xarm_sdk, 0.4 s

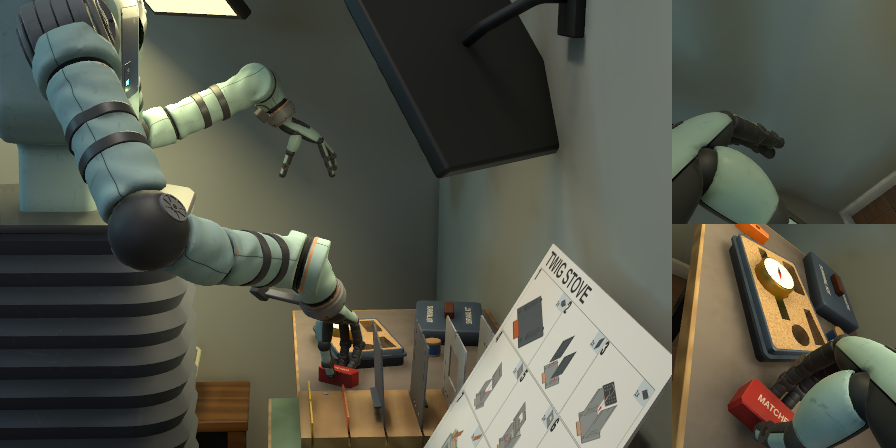R 376 -139 24, 0 0 -100, 64 77 0, 19, tips 12 23 104, 17 54 105, 3 55 105. L 352 557 188, 0 0 -100, -100 -8 0, 81, tips 13 10 103, 18 -89 104, 3 -89 105. Camera 286 -1657 568, 6 98 -21, 100 -5 1
right.set_servo_cartesian([375.6, -139.4, 24.0, -180.0, 0.0, 140.3])
right.set_gripper_position(205)
right.move_thumb(12.2, 22.8, 104.3)
right.move_index(17.4, 54.3, 105.3)
right.move_middle(3.1, 55.5, 105.0)
left.set_servo_cartesian([352.5, 556.6, 188.4, 179.9, -0.2, -85.2])
left.set_gripper_position(850)
left.move_thumb(12.7, 10.3, 103.3)
left.move_index(17.8, -89.0, 104.3)
left.move_middle(3.5, -89.5, 105.3)

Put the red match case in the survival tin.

right.set_servo_cartesian([378.8, -131.4, 65.1, -179.9, 0.0, 136.4])
right.set_gripper_position(51)
right.move_thumb(13.6, 36.5, 100.7)
right.move_index(17.0, 44.8, 102.5)
right.move_middle(3.3, 51.6, 103.9)
left.set_servo_cartesian([352.4, 556.5, 188.6, 179.9, -0.2, -85.2])
